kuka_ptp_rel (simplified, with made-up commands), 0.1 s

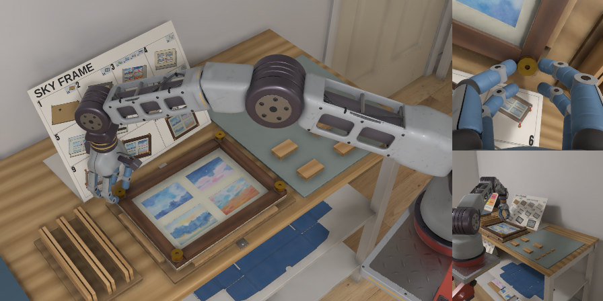R joints -31 67 44 0 69 -74, 945 397 859, 0 0 -100, -26 97 0, 27, tips 18 -21 146, 18 21 147, -18 21 146, -18 -21 146. Torso joints 403. Base. Camera 155 914 1919, 45 -53 -72, -76 -65 0

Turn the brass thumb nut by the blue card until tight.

PTP_REL {A1 -0.25, A2 -0.03, A3 0.03, A4 0.01, A5 0.02, A6 -12.08}
GRIP(26.8)
